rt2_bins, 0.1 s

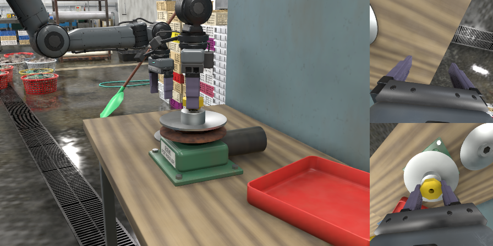R 393 -198 162, 0 0 -100, 58 82 0, 47. L 540 240 81, 0 0 -100, 0 100 0, 94. Camera -78 -931 380, 50 81 -30, 85 -52 0

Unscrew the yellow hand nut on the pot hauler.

0 128 128 128 128 128 128 89 128 128 128 128 128 128 0
